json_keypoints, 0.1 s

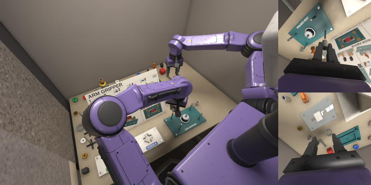R 520 -281 172, 0 0 -100, 51 86 0, 49. L 335 -109 149, 10 -14 -98, 83 56 0, 18. Base. Camera 120 244 747, 54 -34 -77, -60 -80 -7
{"right": {"points": [519.8, -280.9, 291.5, 501.9, -310.3, 171.5, 537.4, -251.0, 171.6]}, "left": {"points": [323.4, -92.0, 266.7, 351.0, -98.4, 148.6, 319.2, -119.9, 148.5]}, "base": [0.0, 0.0, 0.000]}

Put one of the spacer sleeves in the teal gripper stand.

{"right": {"points": [520.0, -280.6, 291.5, 502.1, -310.0, 171.5, 537.6, -250.6, 171.5]}, "left": {"points": [323.5, -91.6, 261.6, 343.6, -103.0, 143.4, 326.9, -114.3, 143.4]}}
